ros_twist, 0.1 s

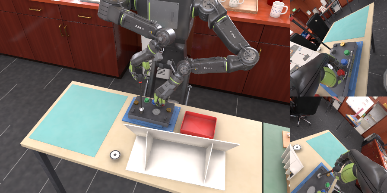R 474 7 1080, 0 0 -100, 21 -98 0, 15, tips 15 31 125, 24 62 126, 6 61 126, -10 40 66, -21 39 60. L 391 91 860, 0 0 -100, -71 70 0, 15, tips 15 -31 124, 24 -61 125, 6 -61 125, -10 -41 65, -22 -39 58. Base. Camera 1281 319 1789, -68 -24 -69, -32 95 -2

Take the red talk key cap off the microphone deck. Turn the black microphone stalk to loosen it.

right_twist: {linear: {x: 0.003, y: -0.001, z: 0.001}, angular: {x: 0.06, y: -0.05, z: 1.80}}
right_gripper: {position: 0.000}
right_thumb: {thumb_x: 0.013, thumb_y: 0.065, thumb_z: -0.022}
right_index: {index_x: -0.011, index_y: -0.035, index_z: -0.011}
right_middle: {middle_x: 0.000, middle_y: -0.038, middle_z: -0.012}
right_ring: {ring_x: 0.000, ring_y: 0.000, ring_z: 0.000}
right_little: {little_x: 0.000, little_y: 0.000, little_z: 0.000}
left_twist: {linear: {x: 0.000, y: 0.000, z: 0.000}, angular: {x: 0.00, y: 0.00, z: 0.00}}
left_gripper: {position: 0.000}
left_thumb: {thumb_x: 0.000, thumb_y: 0.000, thumb_z: 0.000}
left_index: {index_x: -0.001, index_y: 0.015, index_z: -0.001}
left_middle: {middle_x: 0.001, middle_y: 0.013, middle_z: -0.004}
left_ring: {ring_x: 0.000, ring_y: 0.000, ring_z: -0.011}
left_little: {little_x: 0.000, little_y: 0.000, little_z: 0.000}
cmd_vel: {linear: {x: 0.000, y: 0.000}, angular: {z: 0.00}}
